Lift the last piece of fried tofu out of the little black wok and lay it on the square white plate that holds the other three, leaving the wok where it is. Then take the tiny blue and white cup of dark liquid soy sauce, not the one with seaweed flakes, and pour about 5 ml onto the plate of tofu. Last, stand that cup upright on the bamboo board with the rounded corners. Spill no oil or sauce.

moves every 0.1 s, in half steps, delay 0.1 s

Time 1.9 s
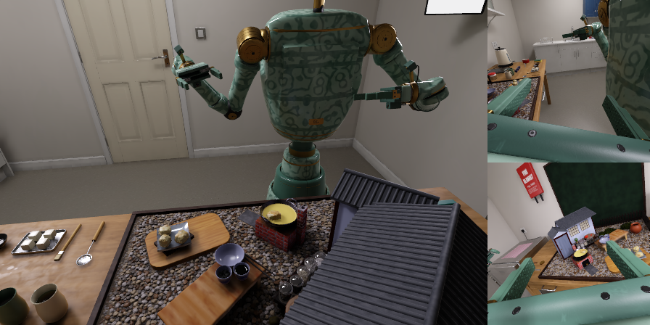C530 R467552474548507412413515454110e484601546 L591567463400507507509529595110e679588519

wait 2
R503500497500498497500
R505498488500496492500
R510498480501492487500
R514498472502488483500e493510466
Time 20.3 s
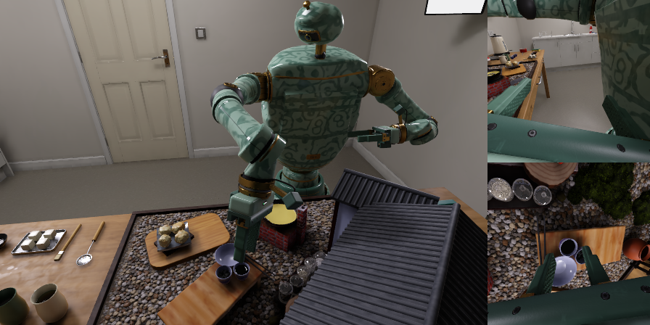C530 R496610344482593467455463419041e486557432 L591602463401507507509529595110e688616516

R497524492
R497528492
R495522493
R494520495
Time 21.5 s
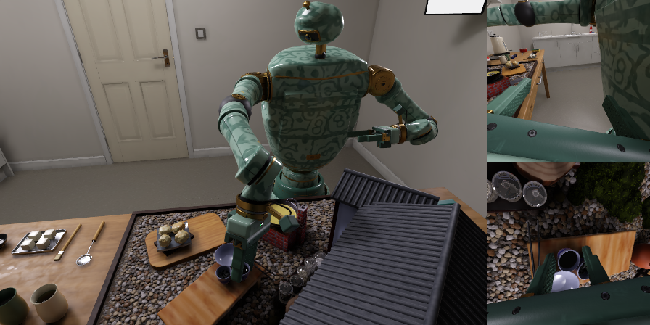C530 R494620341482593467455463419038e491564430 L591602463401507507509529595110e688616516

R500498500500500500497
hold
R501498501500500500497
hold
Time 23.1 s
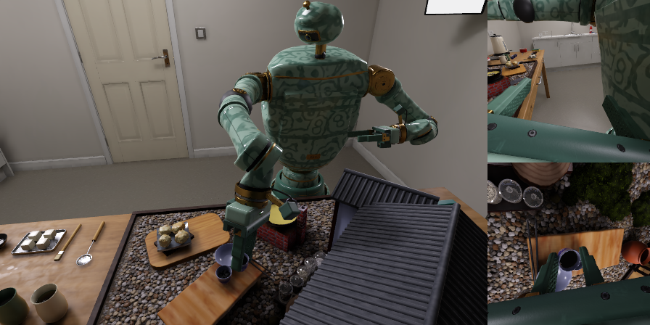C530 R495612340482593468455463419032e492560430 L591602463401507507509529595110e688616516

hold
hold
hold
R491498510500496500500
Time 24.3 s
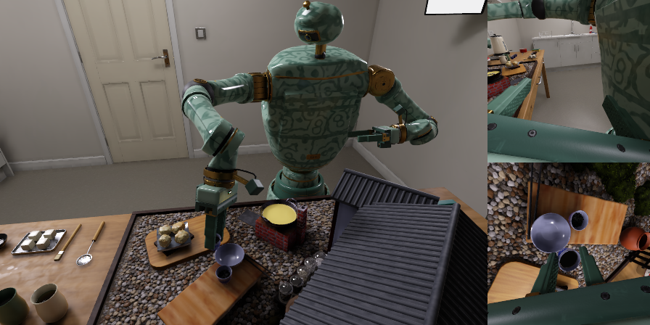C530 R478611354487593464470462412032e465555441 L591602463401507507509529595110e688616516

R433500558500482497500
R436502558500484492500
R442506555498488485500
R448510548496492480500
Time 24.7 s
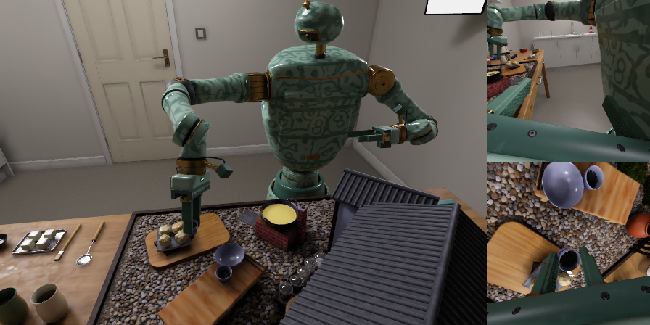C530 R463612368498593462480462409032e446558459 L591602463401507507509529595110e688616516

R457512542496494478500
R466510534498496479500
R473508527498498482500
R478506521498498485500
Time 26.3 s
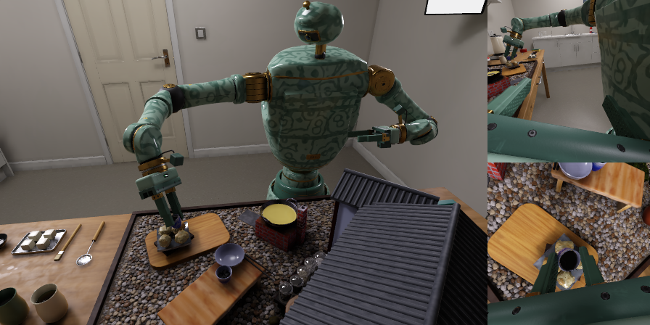C530 R453616377537582457469467411032e436566473 L591602463401507507509529595110e688616516

R500496500496500478500
R500498500498500479500
R503500500496500480500
R504500501496500480500
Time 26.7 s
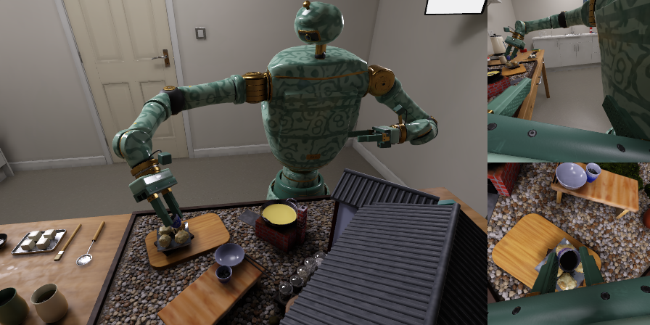C530 R453616377548576455465470411032e436567473 L591602463401507507509529595110e688616516

R504500501496500483500
R504498501496500483500
R503498500497500486500
R503498500498500487500
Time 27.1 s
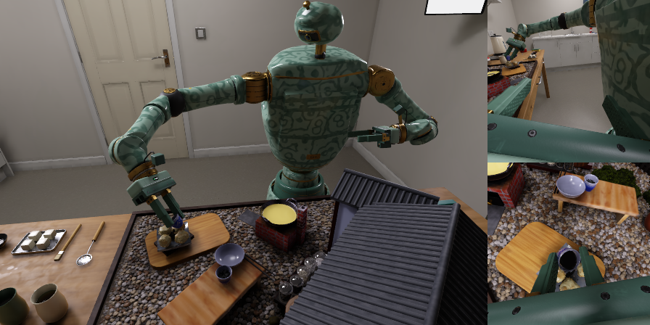C530 R454616377557567453461473412032e436569473 L591602463401507507509529595110e688616516

R503498500498500490500
R501498501498500490500
hold
hold
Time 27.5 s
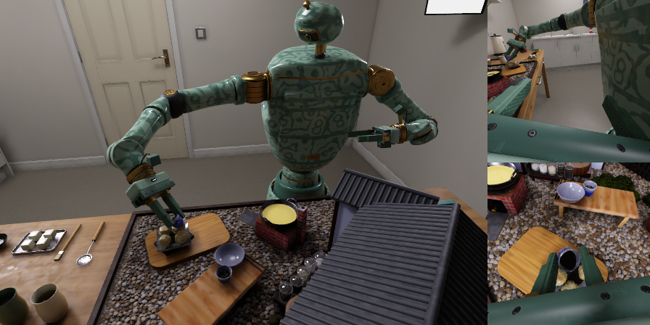C530 R455616377562563453459475412032e436570473 L591602463401507507509529595110e688616516

R499500501
hold
R497500500
R497498500
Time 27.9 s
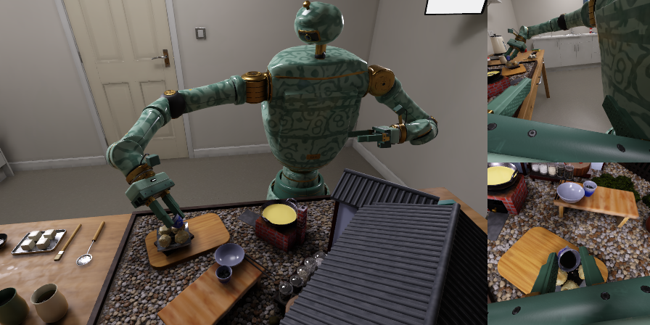C530 R454616377562563453459475412032e436570473 L591602463401507507509529595110e688616516

R499498501
R499498501
R497498503
hold
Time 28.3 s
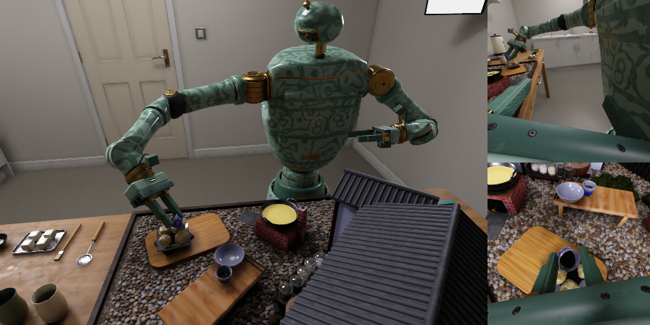C530 R454616377562563453459475412032e437570473 L591602463401507507509529595110e688616516

R499500501500500508500
R500500500504500520500
R501498501506500529500
R503498500506500535500e499476501
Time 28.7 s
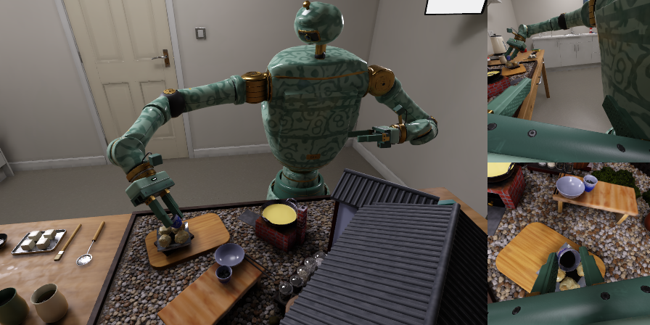C530 R454616377553571454462472412032e436568473 L591602463401507507509529595110e688616516

R501500501507500536500
R500498500507500536500
R500500500506500538500
R500500500506500538500
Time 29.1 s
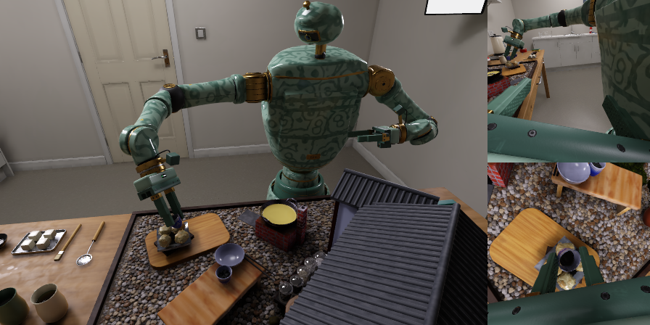C530 R454616377535583457470467411032e436565473 L591602463401507507509529595110e688616516

R500500500504500525500
hold
R499498501500500503500
R500498503
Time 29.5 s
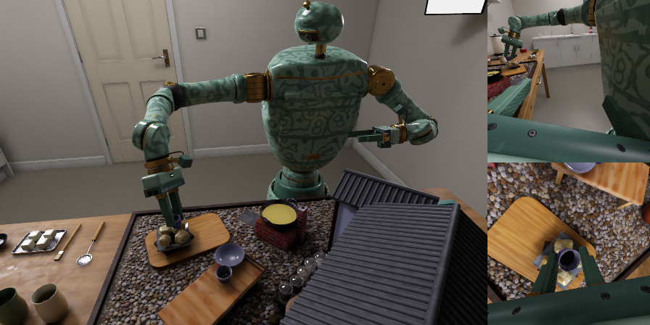C530 R453617377522589459475464410032e437563472 L591602463401507507509529595110e688616516

R501498501
hold
R500500500502500504500
R499500501502500510500
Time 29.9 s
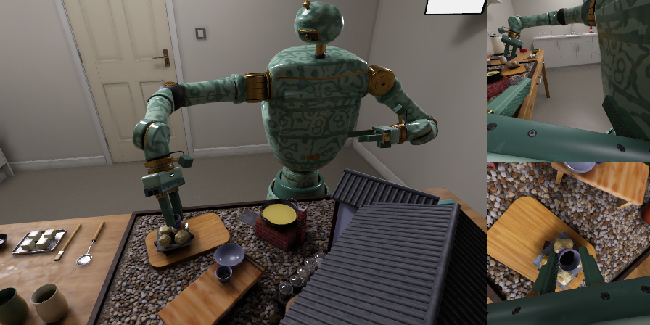C530 R454617377521589459475464410032e437563472 L591602463401507507509529595110e688616516

R499498501504500517500
R497498500504500525500
R500496503506500529500
R505496507506500532500
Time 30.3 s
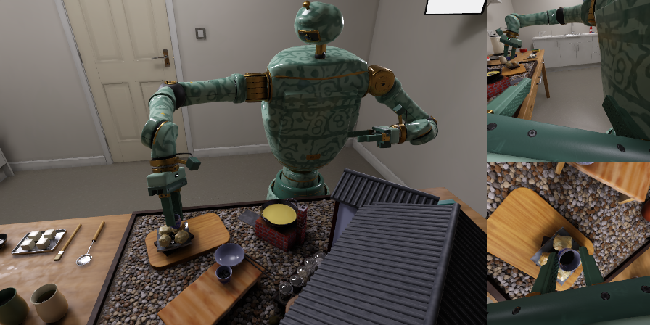C530 R453617377506592462481463409032e438561470 L591602463401507507509529595110e688616516

R521496519503500527500
R541500538501500514500
R555504550502500504500
R556510548
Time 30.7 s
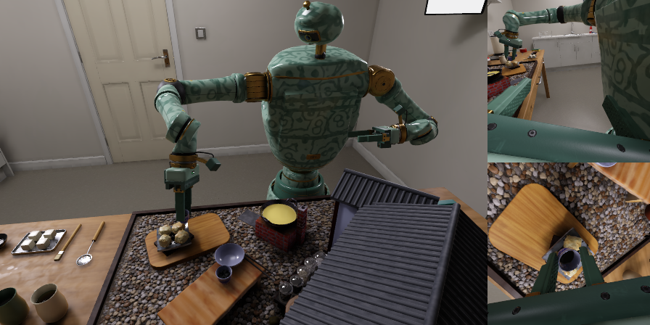C530 R459617383494593463486462408032e438560470 L591602463401507507509529595110e688616516

R547520537
R531532525
R518534516
R509528511
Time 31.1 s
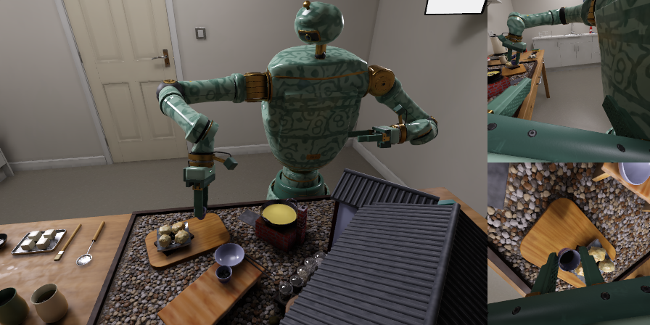C530 R468622390494593463486463408032e436562473 L591602463401507507509529595110e688616516

R506518505
hold
R501500501
hold
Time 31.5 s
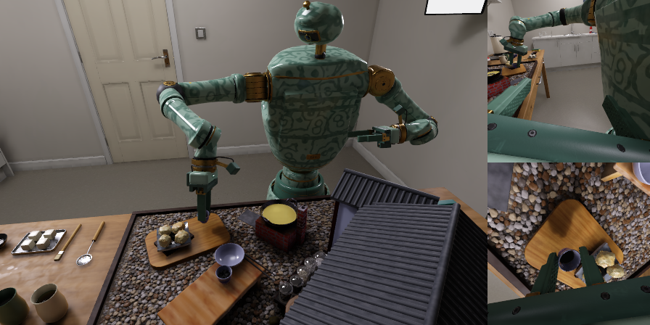C530 R469625391494593463486463408032e436563473 L591602463401507507509529595110e688616516

hold
R499500501
R499506501
R497510503
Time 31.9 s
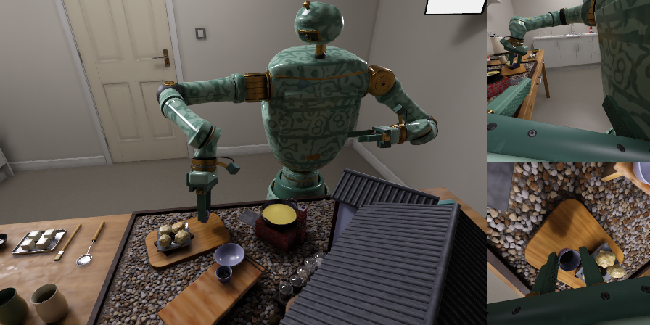C530 R469625391494593463486463408032e436563473 L591602463401507507509529595110e688616516

R499510501
R500510503
R501510501
R500508500
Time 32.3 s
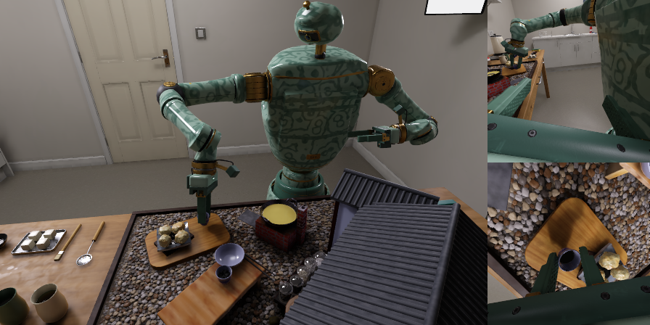C530 R468628391494593463486463408032e436564473 L591602463401507507509529595110e688616516

R500506500
R499506501e500494500
R500506503
R500504500
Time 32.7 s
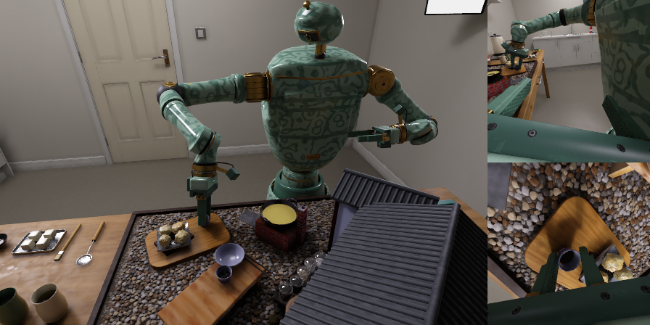C530 R468629391494593463486463408032e436563473 L591602463401507507509529595110e688616516

R500506500
R500498500
hold
hold
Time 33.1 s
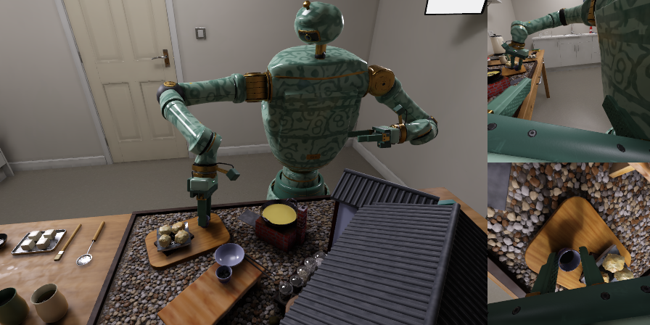C530 R468630391494593463486463408032e436563473 L591602463401507507509529595110e688616516

hold
hold
hold
hold
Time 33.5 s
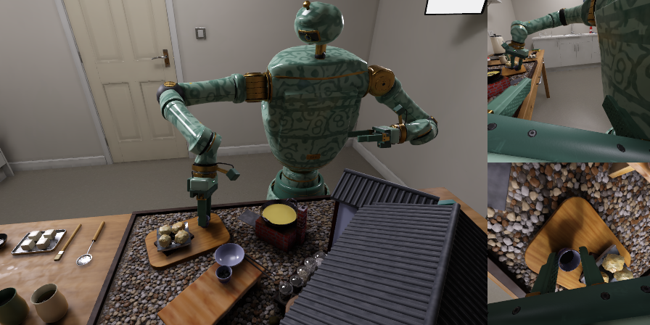C530 R468630391494593463486463408032e436563473 L591602463401507507509529595110e688616516

R500500500500500500510
hold
hold
R500498503
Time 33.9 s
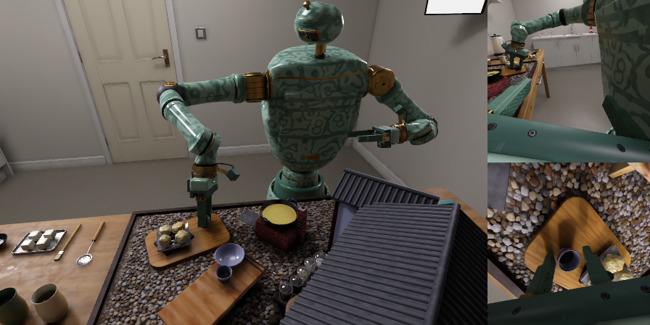C530 R468630391494593463486463408042e437563473 L591602463401507507509529595110e688616516

R500490506
R502476510
R504462517500500500503
R507456522
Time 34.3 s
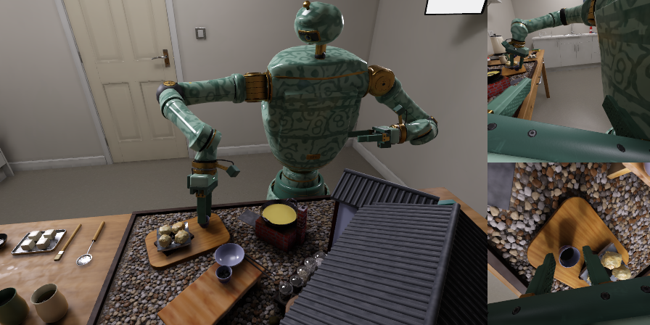C530 R469625393494593463486463408042e436563475 L591602463401507507509529595110e688616516

R508446529500500500510
R512434538
R513428542500500500505
R513432542
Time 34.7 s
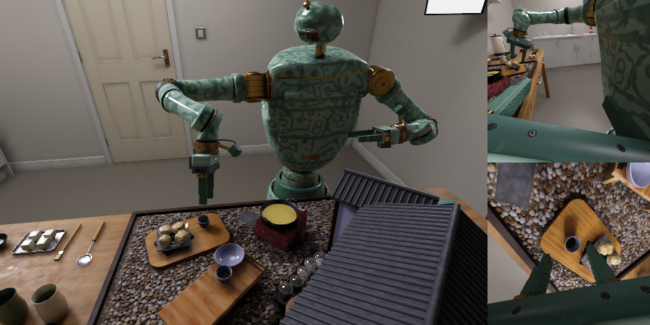C530 R471612400494593463486462408057e433562481 L591602463401507507509529595110e688616516

R512446535
R508462527
R505476515
hold
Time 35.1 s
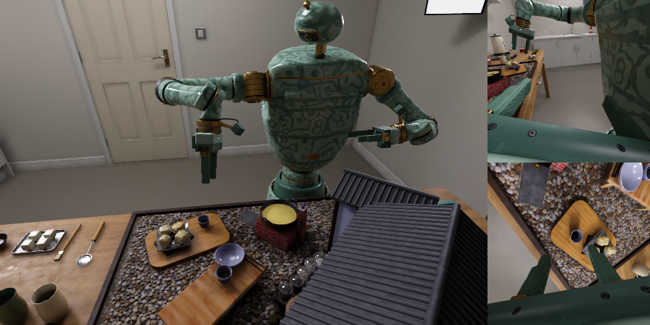C530 R472604406494593463486462408057e432561484 L591602463401507507509529595110e688616516

R500498500500500500503
R500500500
hold
hold
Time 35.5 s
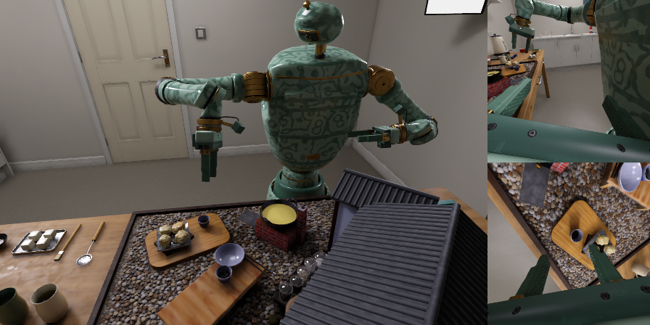C530 R473604406494593463486462408060e432561484 L591602463401507507509529595110e688616516

hold
hold
hold
hold
